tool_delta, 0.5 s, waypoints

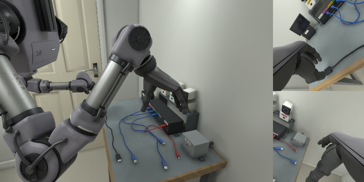R 81 218 407, 0 100 0, 99 0 11, 96, tips 15 -12 123, 26 105 124, 5 106 125, -16 106 122, -40 102 103. L -236 453 924, -4 98 21, -93 4 -36, 32, tips 15 -23 124, 23 -70 125, 5 -70 126, -11 -40 66, -27 -38 60. Base. Camera 514, 0 37 93, 100 0 0

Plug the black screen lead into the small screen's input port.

R500500500 L507501540500500500499t500500500i500500500m500501500r500500500l500500499 B500500500
